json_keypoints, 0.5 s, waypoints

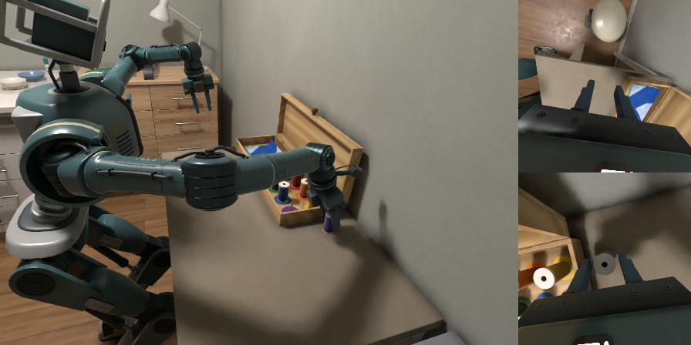R 635 -289 843, 34 0 -94, 1 -100 0, 49. L 386 301 968, 17 0 -98, 98 0 17, 36. Base. Camera 230 -833 1354, 29 81 -51, 95 -30 5
{"right": {"points": [594.6, -288.8, 956.3, 634.8, -254.5, 843.3, 635.7, -323.1, 843.6]}, "left": {"points": [364.8, 301.2, 1086.3, 413.4, 301.0, 973.0, 357.9, 301.1, 963.3]}, "base": [0.0, 0.0, 0.000]}

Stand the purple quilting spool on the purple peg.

{"right": {"points": [594.2, -288.5, 953.8, 634.4, -256.9, 840.7, 635.3, -320.5, 841.1]}, "left": {"points": [365.4, 300.9, 1086.2, 414.0, 300.7, 972.9, 358.5, 300.8, 963.1]}, "base": [-0.1, 0.0, 0.000]}
